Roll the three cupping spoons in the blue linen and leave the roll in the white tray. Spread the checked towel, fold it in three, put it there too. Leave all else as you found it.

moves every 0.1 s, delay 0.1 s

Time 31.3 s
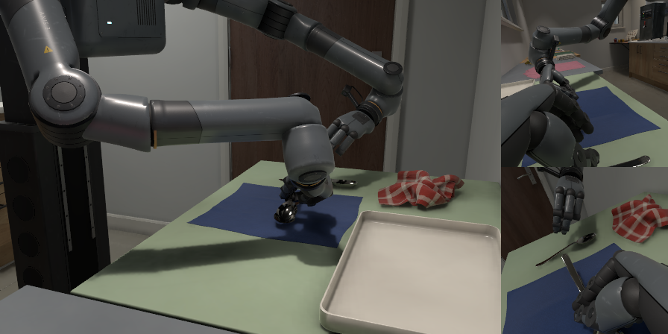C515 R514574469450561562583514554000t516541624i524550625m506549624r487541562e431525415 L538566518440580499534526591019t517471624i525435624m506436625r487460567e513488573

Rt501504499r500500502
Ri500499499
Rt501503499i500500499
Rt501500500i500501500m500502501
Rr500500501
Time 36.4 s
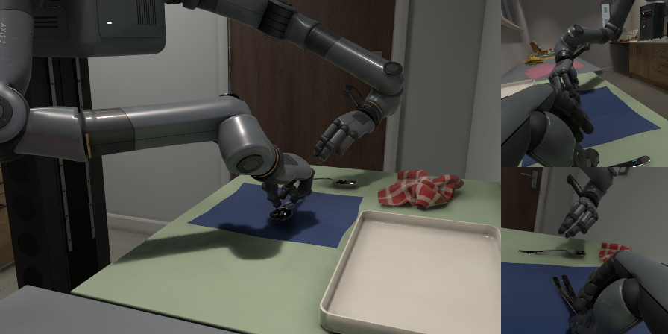C515 R512576467500588548582473550010t517530624i524549621m506563625r487541567e406530414 L538566518440580499534526590019t517471624i525435624m506436625r487460567e512490574

Le490519506
L500500500e490519503
Le489519502
Le489519500
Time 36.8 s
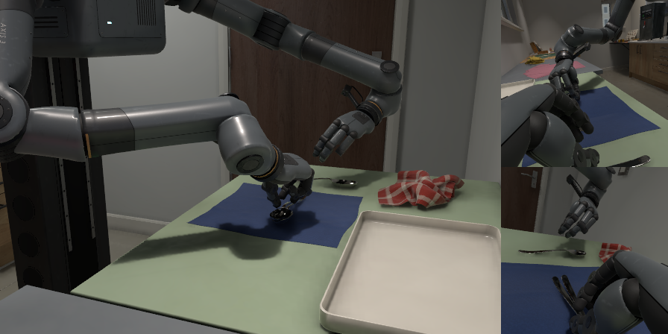C515 R512576468500588548582473550010t517530624i524549621m506563625r487541567e406530414 L538566517440580499534526591019t517471624i525435624m506436625r487460567e508499576

Le489520498
Le489519496
Le489519495
L500500500e490518493
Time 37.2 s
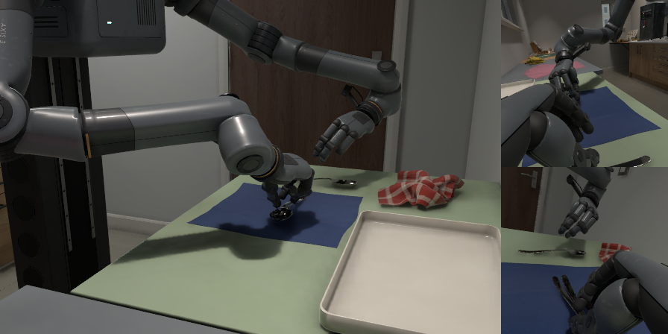C515 R512576467500588548582473550010t517530624i524549621m506563625r487541567e406530414 L538566517440580499534526591019t517471624i525435624m506436625r487460567e504505575

Le492512494
hold
hold
R500498500t500502500i500503501m500499500 L500501500t500501500m500499500
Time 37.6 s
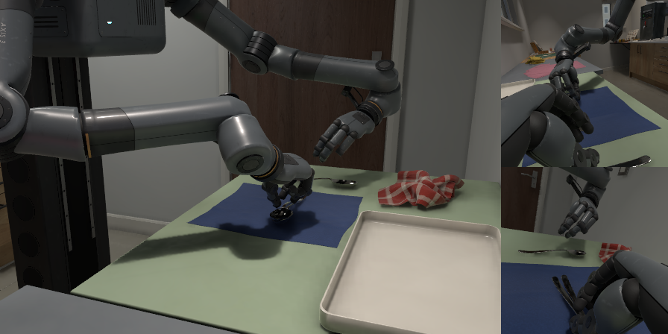C515 R512576467500588548582473550010t517530624i524549621m506563625r487541567e406530414 L538566518440580499533526591019t517471624i525435624m506436625r487460567e501510573

R500489500t500496500i502519504m500505500 L501509500t500503500i500498500m500497500
R500479497499501500500t500490500i502524504m500511500 L502518501
R499474486496506501500t500487500i502521503m500513500 L503524501
R498475473493511503500i501513501 L503526501
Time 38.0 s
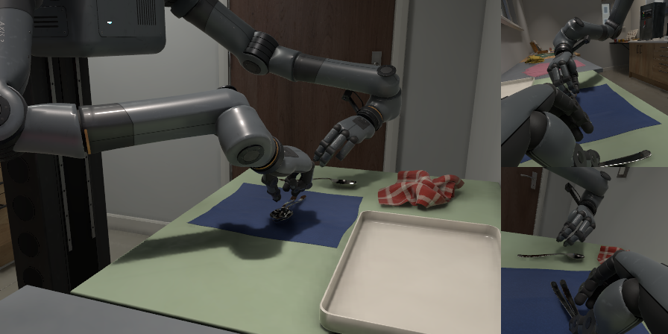C515 R512570466501589546583474549028t517525624i525567625m506570625r487541567e405529411 L539571518440580499534526591023t516473624i525433624m506433625r487460567e503511568

R497483465492513503500 L502521500500499499500
R497493462491514503500 L500515500
R498497461490515504500 L500508501
R498498462490516504500
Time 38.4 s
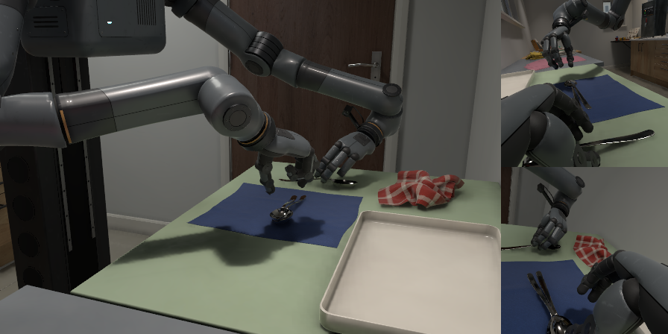C515 R510564450504594534593484533042t517517624i526576625m506576625r487541567e398527409 L539580518440580499533526591023t517473623i525433624m506433625r487460567e504511562

R498498462490516504500 L500501500
R498499461490515504500
R499499461490515504500
R499499461490515504500
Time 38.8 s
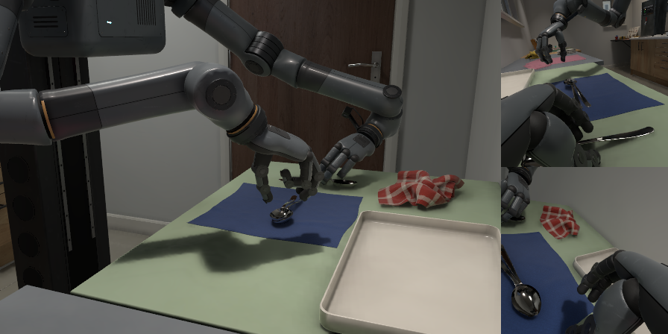C515 R509563432505598518599493512043t517517624i526576625m506576625r487541567e395526408 L539580518440580499533526591023t518472623i525433624m506433625r487460567e504511562

R499498462490515504500 Lt499502500
R499498464490514504500 Lt498502501
R499499471492511503500 Lt498503501
R499500480495508502500
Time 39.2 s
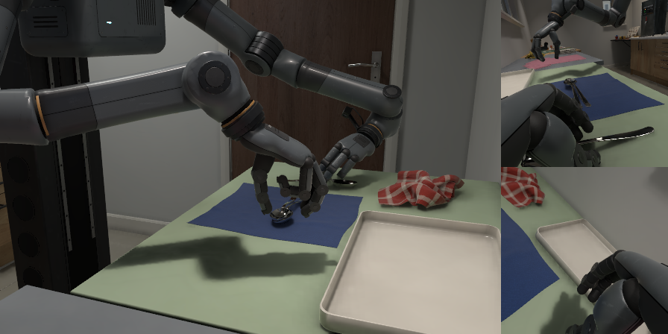C515 R508562416501600503600499491043t517517624i526576625m506576625r487541567e395526408 L539580518440580499533526591023t518472623i525433624m506433625r487460567e504511562

R500500490497504501500
hold
hold
Lt497504500
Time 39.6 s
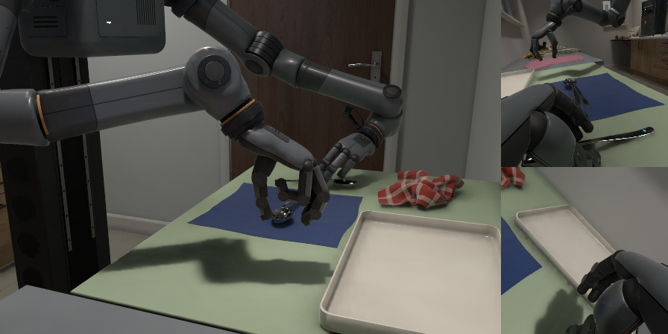C515 R508563412500600500599500485043t517517624i526576625m506576625r487541567e395526408 L539580518440580499533526591023t518472624i525433624m506433625r487460567e504511562

R500500500 Lt498499500i500502500m500503500
Lt499495500i500504500m500505500
Lt499496500i500504500m500505500
Lt499495500i500504500m500505500
Lt500496500i500505500m500505500
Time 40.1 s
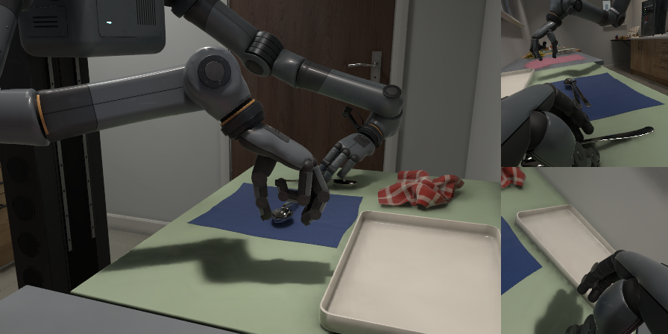C515 R508563412500600500599500486043t517517624i526576625m506576625r487541567e395526408 L539580518440580499533526591015t517469624i525437625m506437625r487460567e504511562

Lt500496500m500505500
Lt500496500i500505500m500505500
Lt500495500i500505500m500505500
Lt500495500i500505500m500505500
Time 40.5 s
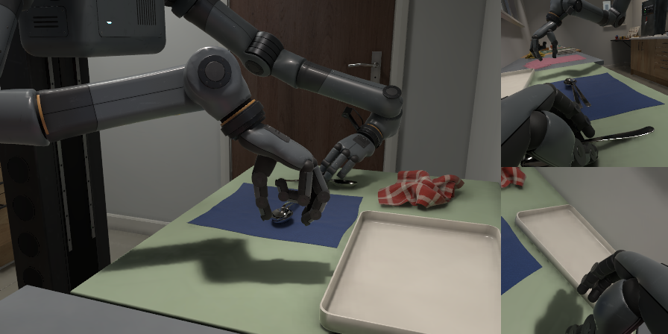C515 R508563412500600500599500486043t517517624i526576625m506576625r487541567e395526408 L539580518440580499533526591006t517465624i525441625m506443625r487460567e504511562

Lt500495500i500505500m500505500
Lt500497499i500502499m500502499
Lt501492497i500504498m500504498r500500498
Lt501486494i500506497m500506496r500500497
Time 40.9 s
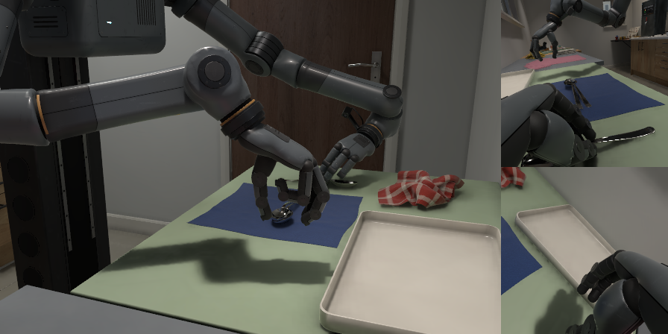C515 R508563412500600500599500486043t517517624i526576625m506576625r487541567e395526408 L539580518440580499533526591000t517462624i524444625m506446625r487460567e504511562

Lt501489496i500505498m500504497
L500498500i500506498m500506497r500500497
L500489500t501491497r500500497
L499478499m500505498
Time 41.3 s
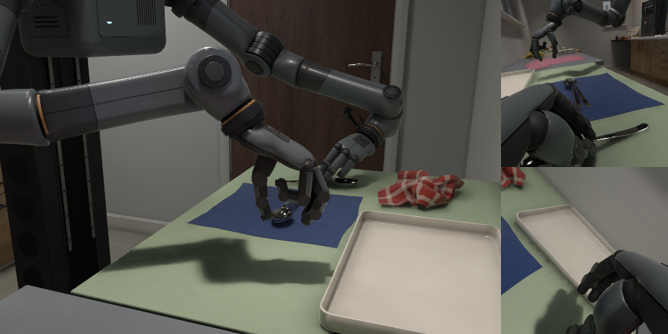C515 R508563412500600500599500486043t517517624i526576625m506576625r487541567e395526408 L539580518440580499533526591000t517459623i524445624m506446624r487460564e504511562

L496470496500495501500r500500497
L492467492499489503500
L489477489498485504500t501491497m500504498r500500497e482505532
L488490486498483504500t501490496i500506498r500499497
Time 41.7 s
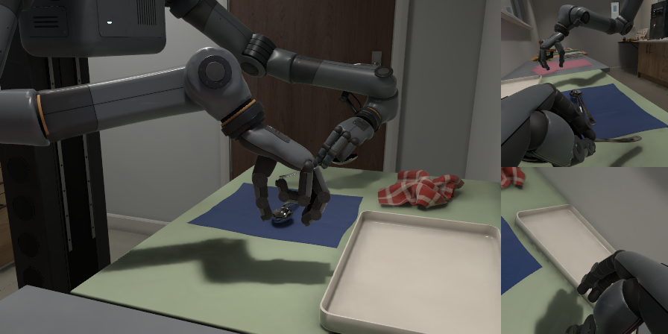C515 R508563412500600500599500486043t517517624i526576625m506576625r487541567e395526408 L538568516439579494525527593000t517458623i524446624m506448624r487460560e499512574

L487499485498482505500t501488496m500505498
L487502484498482505500t501488495i499507497m500505497
L487501485498481504500m500506497r500499499
L487501485499481504500t501490496m500505497
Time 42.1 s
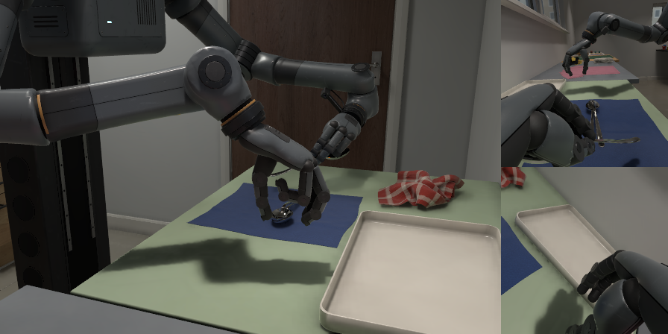C515 R508563412500600500599500486043t517517624i526576625m506576625r487541567e395526408 L532566509438575476498529596000t517457622i524446624m506448624r487459557e490516584

L486502485499482505500t502488495r500499499
L487502485498482504500t501493498i500505499m500503499r500499499
L487502485498482504500t501491497i500506498m500504498
L486502484498482504500t501493498m500503499
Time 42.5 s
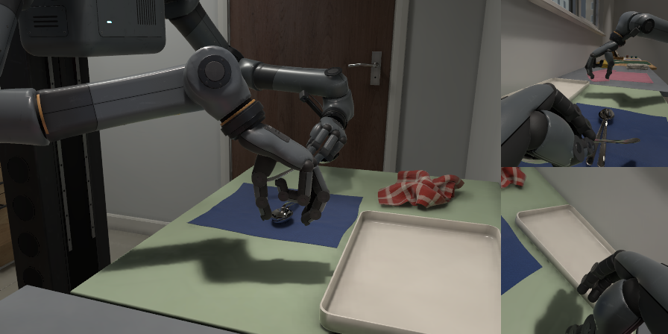C515 R508563412500600500599500486043t517517624i526576625m506576625r487541567e395526408 L526566500444570456467530589000t517458622i524447624m506448624r486457556e474521593

L486502484498482504500t501492497i500505498
L486502485499482504500e474502512
L485502485499482504500e476501511
L486502485499482504500t501490496m500505497
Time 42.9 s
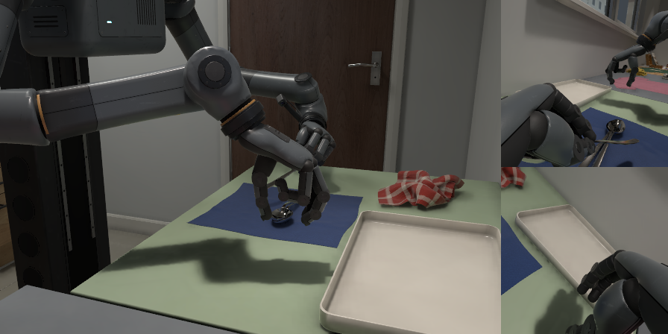C515 R508563412500600500599500486043t517517624i526576625m506576625r487541567e395526408 L520567494453566442445529578000t517458623i524447624m506448624r486457556e466522597

L486502484498482504500t501491497
L486502484498482504500
L485501483499481504500t501490497i500506498e464512492
L485501483498481504500t502488495m500505497e447521476
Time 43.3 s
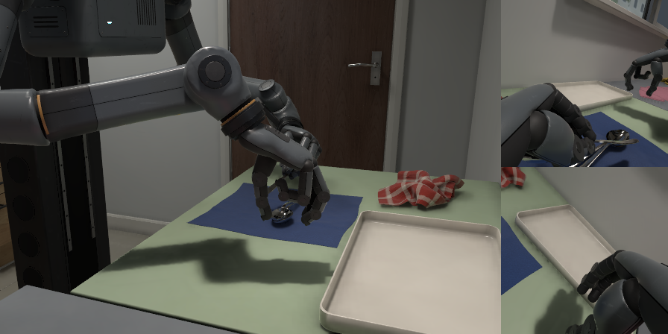C515 R508563412500600500599500486043t517517624i526576625m506576625r487541567e395526408 L515568487466562430424526560000t517457623i524447624m506448624r486457556e455523599

L485503483498482504500i499507497m500506497e434524459
L487507485499483504500t502487495e435519451
L492517490500488502500e460510465
L496526495500494501500t501490497i500506498m500505498e488504485
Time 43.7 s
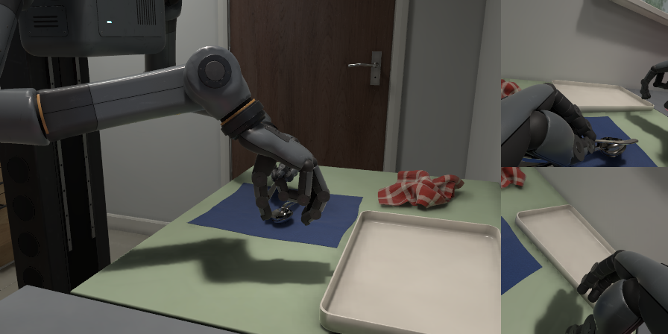C515 R508563412500600500599500486043t517517624i526576625m506576625r487541567e395526408 L509569479483559421409522536000t517457622i524447624m506448624r486457556e430532585

L499524499t501493497i500505498m500504498
L500516501
L500507501
hold
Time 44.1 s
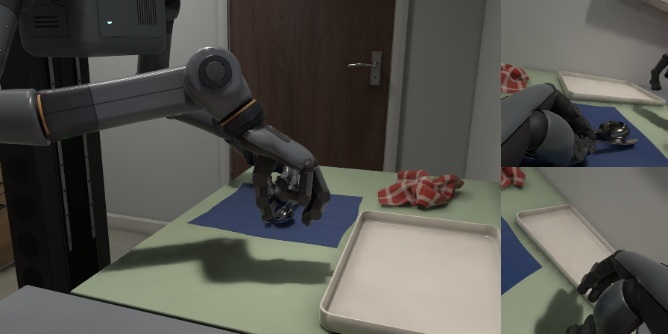C515 R508563412500600500599500486043t517517624i526576625m506576625r487541567e395526408 L508578478486558420407521531000t517457623i524448624m506448624r486457556e428533582

hold
hold
Lt501494498i500503499m500503498
Lt500498500i500501500m500501500
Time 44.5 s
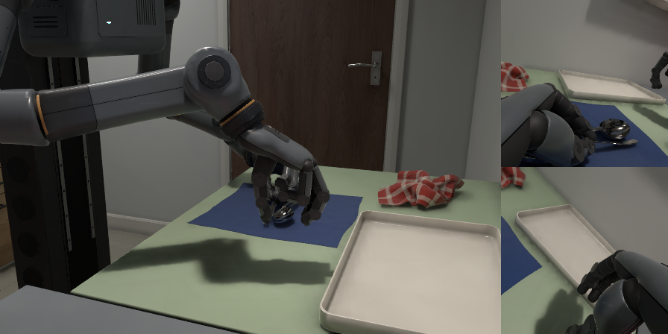C515 R508563412500600500599500486043t517517624i526576625m506576625r487541567e395526408 L508579478486559420407521531000t517458622i524448624m506448624r486457556e428533582

Lt500501500i500499500m500499500
Lt500501500i500499500m500499500
Lt500502500i500498500m500498500
Lt500502500i500497500m500498500
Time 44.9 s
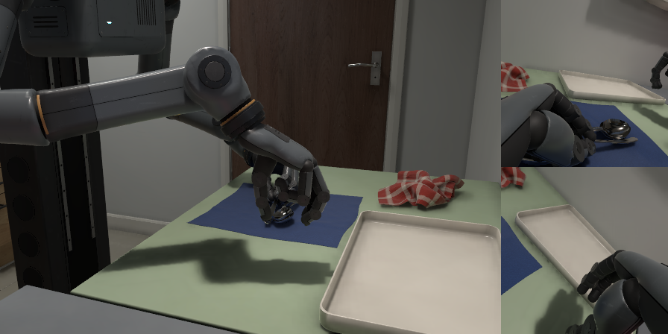C515 R508563412500600500599500486043t517517624i526576625m506576625r487541567e395526408 L508579478486559420407521531000t517459623i524447624m506447625r486457556e428533582

L500500500t500506500i501493500m500492500r500501502
Lt500510500i501488500m500488499r500501505
Li501491501m500489500r500500506
Lt500506501m500495500r500501505
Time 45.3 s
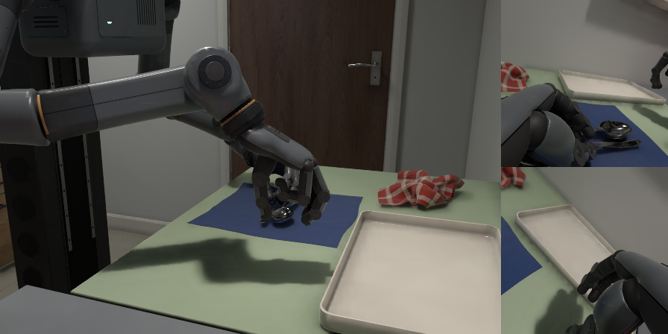C515 R508563412500600500599500486043t517517624i526576625m506576625r487541567e395526408 L508579478486559420407521531007t517464623i525441624m506440624r487458558e428533582

R501500501 L500498500t500503501r500501505
R505501509500501500500 L500490500r500501504
R511503518500502500500 L502481500501500500500t500501500r500501504
R517506529500503500500 L509476502506501499500
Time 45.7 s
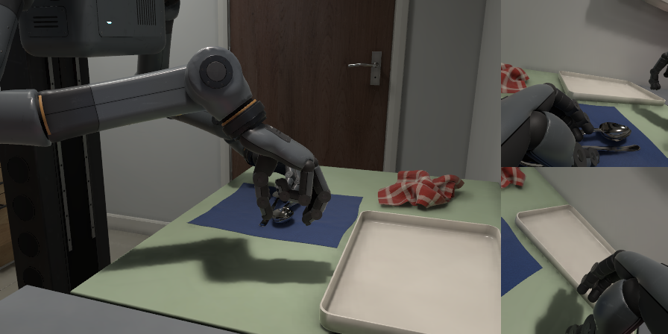C515 R510563414500600500599500485043t517517624i526576625m506576625r487541567e398527410 L508576478486559420407521531019t517471624i525435625m506435624r487459565e426533580

R522508538500504500500 L516475504512502497500
R525508541500504500500 L521484506515502496500
R525507540500503500500 L524493506516502496500
R519506532500503500500 L525497506516503496500
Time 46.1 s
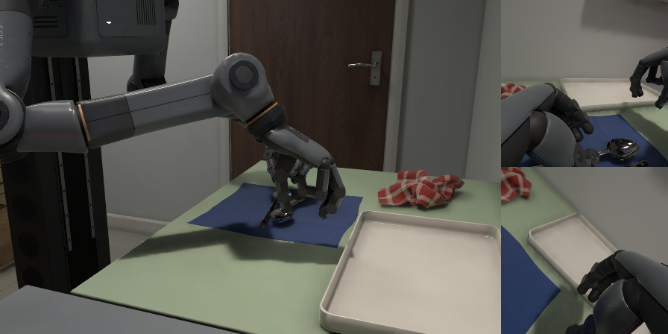C515 R518566428499600500598501480043t517517624i526576625m506576625r487541567e407531416 L514568480487571430409519536019t517471624i525435625m506435624r487460567e426535575

R512504522 L524499506517503496500
R506502511500501499500 L523499506517502496500
L523499505517502496500
L523499505517503496500
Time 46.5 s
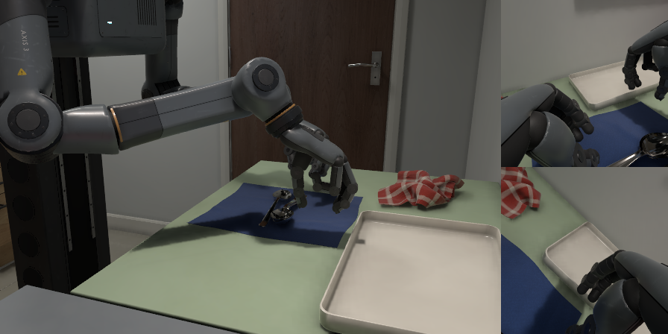C515 R525568438500600500597500477043t517517624i526576625m506576625r487541567e414533422 L526568484490588453412514545019t517471624i525435625m506435624r487460567e441538571

L523500505516503496500
L524500505516502496500
L523500505517502496500
L523500505517503496500
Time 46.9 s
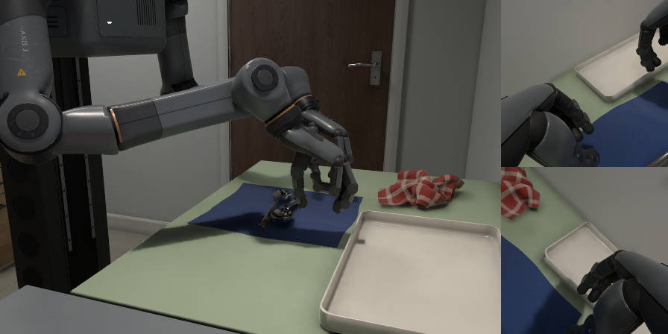C515 R524568438500600500597500477043t517517624i526576625m506576625r487541567e414533422 L537568486495597477414507551019t517471624i525435625m506435624r487460567e454538568

L521500505515503496500
L517499504512502497500
L511500503508501498500
L505500501504500498500
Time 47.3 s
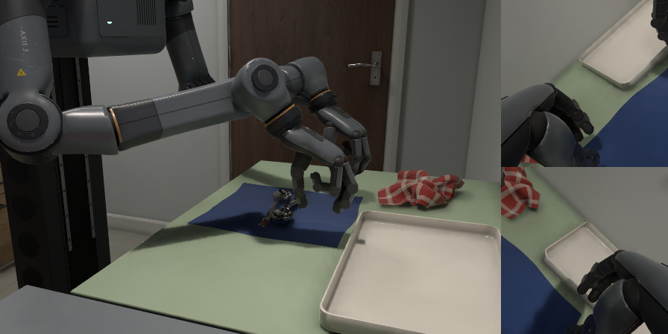C515 R524568438500600500597500477043t517517624i526576625m506576625r487541567e414533422 L546568489499600498416500555019t517471624i525435625m506435624r487460567e464537566

L501500500501500499500
hold
hold
R498508501t500499500i500501500m500501500 L497508501t500503500i500497500m500497500
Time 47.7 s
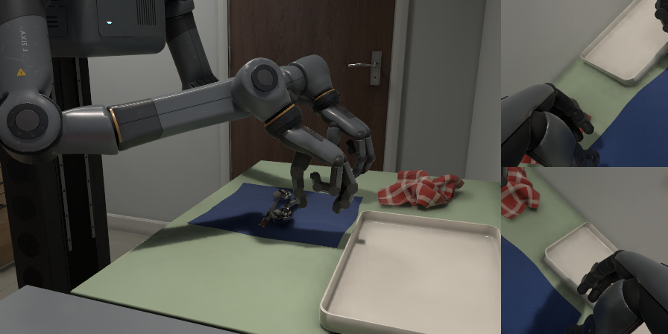C515 R524568438500600500597500477043t517517624i526576625m506576625r487541567e414533422 L546568489500600500416500555019t517471624i525435625m506435624r487460567e464536566

R495517501 L495517502t500509500i501492500m500492500
R493522502m500501500 L493522502t500513500i501488500m500488500
R494522502m500501500 L493522502
R496518501 L495518502t500506500
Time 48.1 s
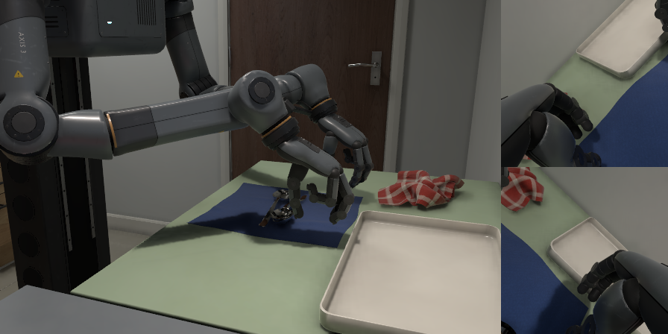C515 R522575439500600500597500477044t517517624i526577625m506577625r487541567e411534424 L544576490500600500417500555038t517480624i526426625m506426624r487460567e461537567

R498512500 L498511501
R500508500 L500508500
R500506500 L500506500
hold
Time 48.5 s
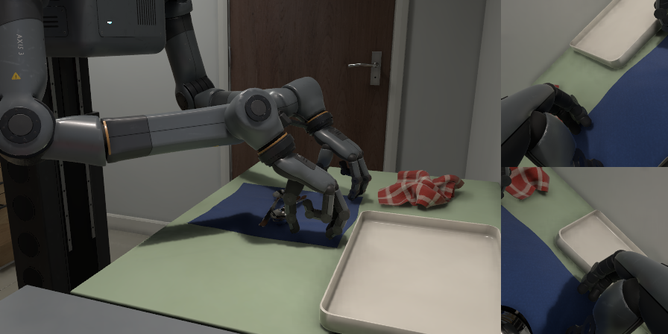C515 R522580439500600500597500477044t517517624i526577625m506578625r487541567e410535424 L543581491500600500416500555045t517484624i526423625m506423624r487460567e460537567

L499501500
R500500500
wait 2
R500502500 L500502500
R500504500 L500503500
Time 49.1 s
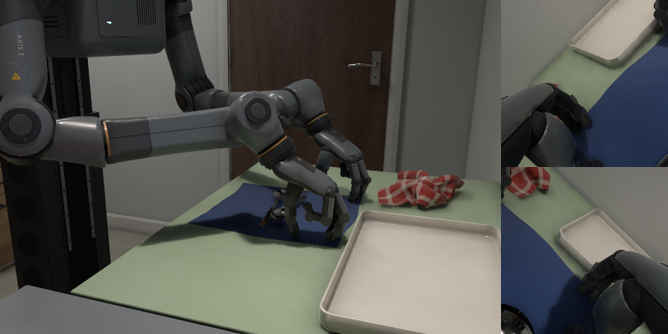C515 R522581439500600500597500477044t517517624i526577625m506578625r487541567e410535424 L543581491500600500417500555045t516484624i526423625m506423624r487460567e459537567

R500505500 L500504500
R500506500 L500505500t501500500
Rt500499500i500501499
hold
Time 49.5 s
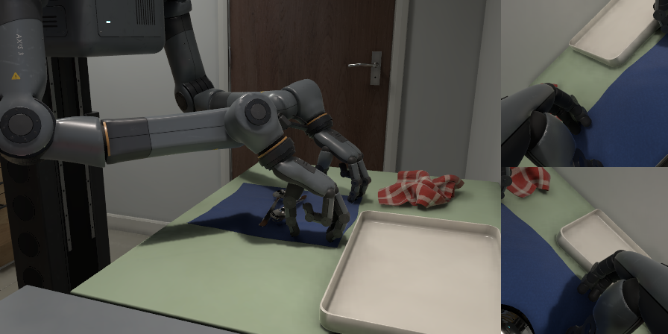C515 R522581439500600500597500477045t516516624i526577625m506578625r487541567e410535425 L543581491500600500417501555045t516484623i526423625m506423624r487460567e460537567

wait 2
Rt501500500
hold
R499505500500500501500
Rt502500500
Rt502499500 Lt502500500
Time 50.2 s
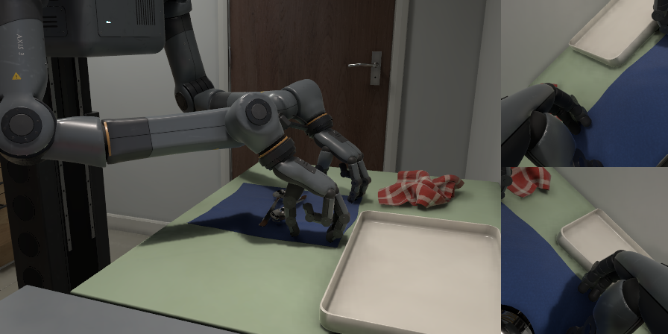C515 R522581439499600500597501477045t516516623i526578624m506578624r487541567e411535425 L543581491500600500417500555045t516484623i526423625m506423624r487460567e460537567

Li500499499
hold
Ri500499501 L500505500t502499501i500499500
hold
Rt500502500i500498500m500498500 Lt501497501i500502501m500502501
R500506499t499505500i500495500m500495500 Lt501495500i500505500m500505500
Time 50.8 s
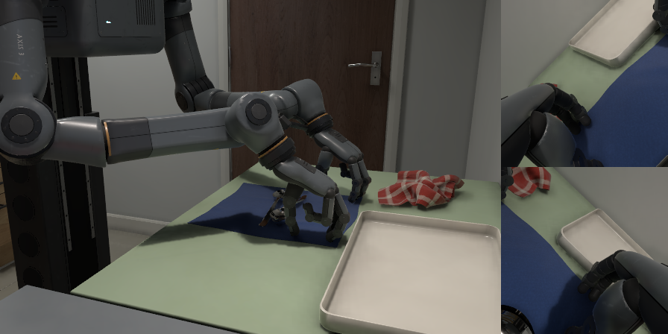C515 R522581439500600500597500477045t518516623i526577625m506577624r487541567e411535425 L543581491500600500417500555045t517484624i526422625m506423624r487460567e460537567

Lt500494500
R499506499i500495500m500495500 Li499505500m500506500
Rt500504500i500495500m500495500 Li500505500m500505500
Rt500504500i500495500m500495500 Lt501494500i500505500m500505500
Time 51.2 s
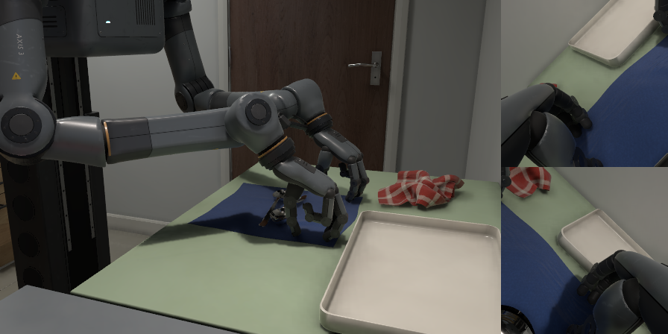C515 R522581439500600500597500477036t517519623i526572625m506571624r487541567e411535425 L543581491500600500417500555037t516482624i526428625m506430625r487460567e460537567

Ri500495500m500495500 Lt501493500i500505500m500505500
Rt500504500i500495500m500495500 Li500505500m500505500
R500507499t500504500i500495500m500495500 Lt501492499i500505500m500505500
Rt500505500i500495500m500495500 Lt501491499i500505500m500505500
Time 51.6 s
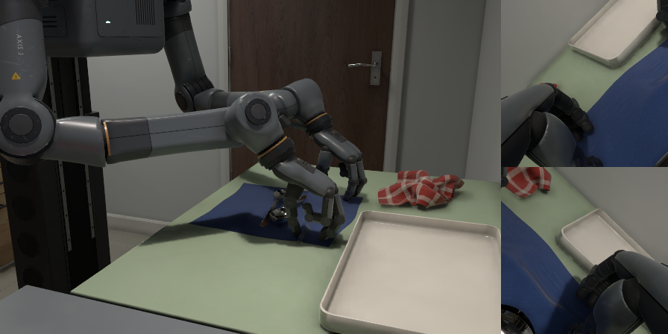C515 R522581439500600500597500477029t516521623i525568625m506566624r487541567e411535425 L543581491500600500417500555030t516480624i525434625m506435625r487460567e460537567

Ri500495500m500495500 L502505500i500505500m500505500
R500506498t501506500i500495500m500495500 Li500505500m500505500
Rt501506500i500495500m500495500 Lt500494500i500505500m500505500
Rt501506500i500495500m500495500 L501505500i499505500m500505500
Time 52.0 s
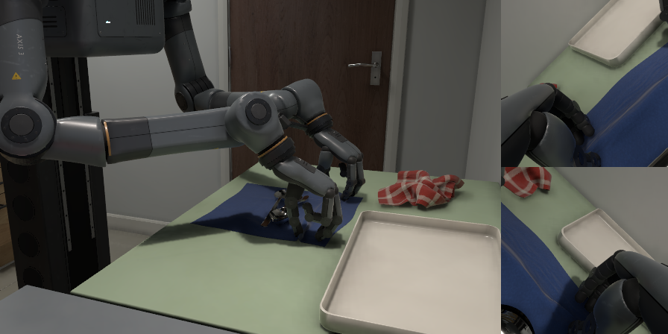C515 R522581439499600500597501477019t516525624i525561625m506559625r487541567e411535425 L543581491500600500417500555017t516475624i525440625m506441625r487460567e460537567

R500506499t500506500i500495500m500495500 Lt500494500i499505500m500505500
Rt500506500i500495500m500495500 Lt501493500i499506500m500505500
Rt500507500i499495500m500495500 Lt501492500i499506500m500505500
Rt501507500i499494500m500495500 L501506500t501492500i499506500m500506500
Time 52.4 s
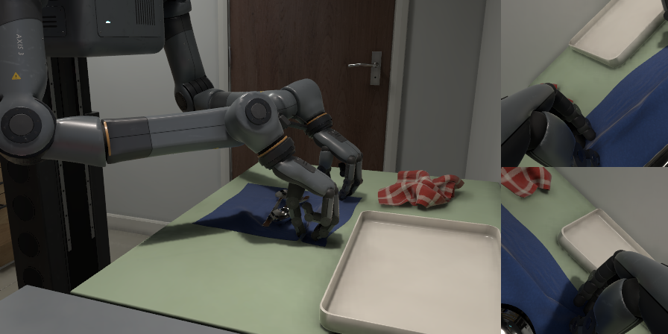C515 R521581439499600500597501477009t516529624i524555625m506553625r487541567e411535425 L543581491500600500417500555007t516471624i524446625m506447625r487460567e460537567

Rt501508500i499494500m500495500 Lt500491499i499506499m500506500
Rt501508499i499494499m500495500 Lt500490499
Rt500508499 L502506500t501491499
Rt500508499i500497499 Lt501491499
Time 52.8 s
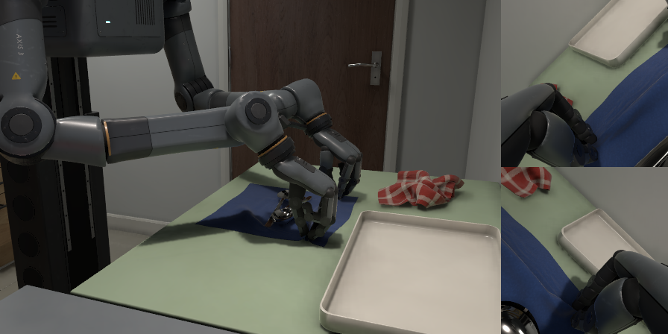C515 R521581439499600500597501477000t517535624i524550625m506548625r487541567e411535425 L543581490500600500417500555000t516466625i524451625m506452625r487460567e460537567

Rt501510497i500496499m500496498 Lt502482494i499509497m500507496r500500499
Rt503525490i499488495m500489493r500500497 Lt504469486i499516493m500513491r500500497
R501506498t505537482i498481491m500483489 Lt506459478i498522489m500518487
Rt506540479i498480490m500482488r500500497 Lr500500497
